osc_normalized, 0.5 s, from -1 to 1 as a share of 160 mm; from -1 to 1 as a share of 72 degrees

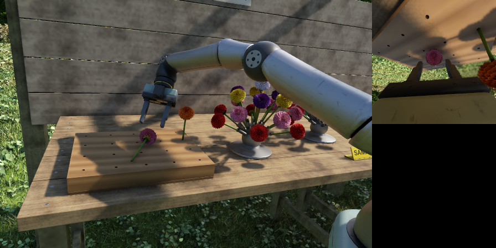R 687 -60 105, -17 60 -78, -92 -38 -9, 58. Base. Camera 205 537 349, 49 -82 -30, -84 -53 8

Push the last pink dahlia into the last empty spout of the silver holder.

[-0.049, 0.163, -0.221, -0.005, -0.003, 0.000, 0.01, 0.000, 0.000, 0.000]
